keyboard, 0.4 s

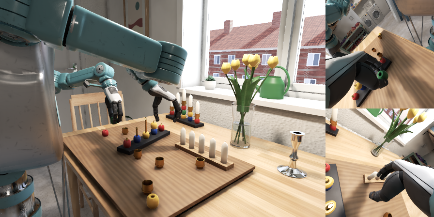R 13 225 802, 0 100 1, 100 0 -2, 52, tips 15 13 124, 24 81 126, 7 80 126. L -208 246 864, 0 100 0, -63 0 78, 25, tips 15 -26 124, 24 -66 126, 7 -65 126. Base. Camera 374, 0 23 97, 100 0 0

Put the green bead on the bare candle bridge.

R> d1 f12 s94 e6 L> d89 r31 w1 q6 x3 thumb 0 1 1
